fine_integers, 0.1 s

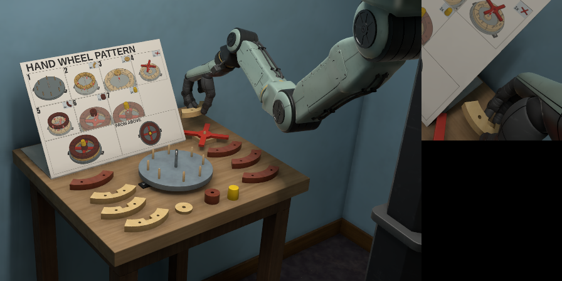R 810 -45 72, 1 0 -100, 94 35 1, 23, tips 19 36 148, 30 78 150, 8 78 149, -14 50 68. Base. Camera -702 858 854, 75 -48 -45, -51 -86 6
81035,-4478,7217,17860,25745,133,2286,1908,3574,14817,3049,7753,14980,762,7788,14936,-1354,5009,6848,0,0,0

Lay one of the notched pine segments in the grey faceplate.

77309,-5006,7904,18136,25662,-3,788,2247,6581,13671,2859,6152,14478,693,6390,14348,-1354,5199,6779,15,0,-1
